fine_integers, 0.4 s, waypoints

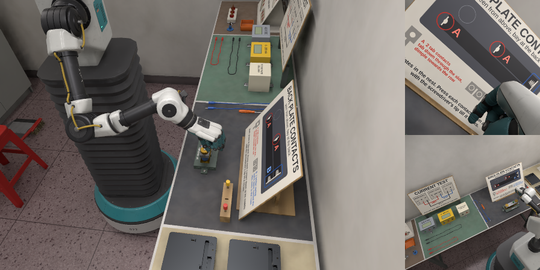R 487 -406 135, 14 -8 -99, 99 -9 14, 16, tips 15 25 125, 15 69 126, 7 43 74, -10 41 66, -21 39 60. Base. Camera 505 -1077 877, -6 70 -71, 100 3 -5
48699,-40555,13535,22159,20070,731,1603,1490,2500,12459,1500,6860,12565,664,4348,7383,-962,4065,6562,-2128,3914,5971,0,0,0

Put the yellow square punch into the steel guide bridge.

52956,-48929,11535,23267,20775,44,1689,1504,2475,12456,1541,6898,12552,659,4358,7404,-964,4068,6577,-2108,3914,5973,2,-20,2
